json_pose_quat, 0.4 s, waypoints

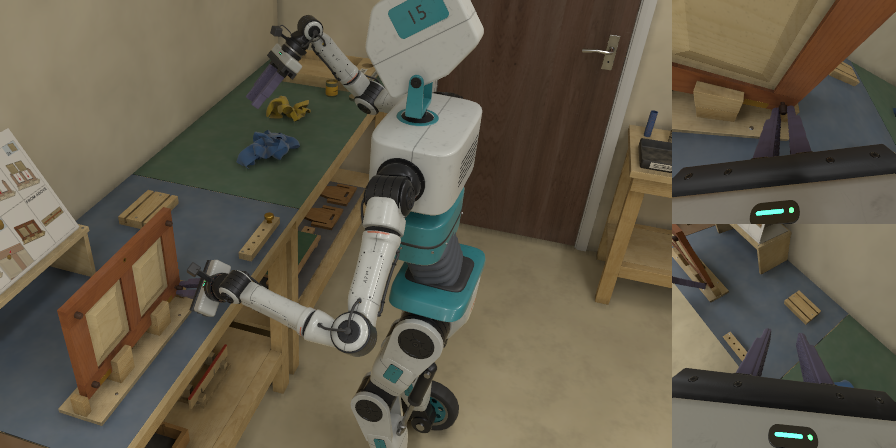R 595 -131 381, 47 48 -74, 72 -70 1, 44. L 537 372 70, 80 -30 -52, 8 -82 57, 13. Base. Camera -330 1467 1194, 32 -77 -56, -92 -40 2
{"right": {"position": [0.595, -0.131, 0.381], "rotation": [0.137, -0.859, -0.365, -0.331], "gripper": 0.044}, "left": {"position": [0.537, 0.372, 0.070], "rotation": [0.254, 0.857, 0.167, 0.417], "gripper": 0.013}, "base": [0.000, 0.000, 0.000]}

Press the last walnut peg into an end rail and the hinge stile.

{"right": {"position": [0.596, -0.130, 0.381]}, "left": {"position": [0.547, 0.375, 0.070], "rotation": [0.253, 0.856, 0.168, 0.418], "gripper": 0.000}}
